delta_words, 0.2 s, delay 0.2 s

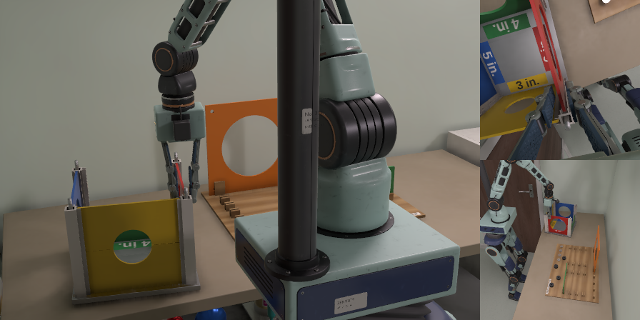R -127 497 1211, 1 100 1, 98 -1 19, 22. Base. Camera 696, -1 33 94, 100 2 0

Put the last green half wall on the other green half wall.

R right 5 up 44 away 4 cw 1 B500500500
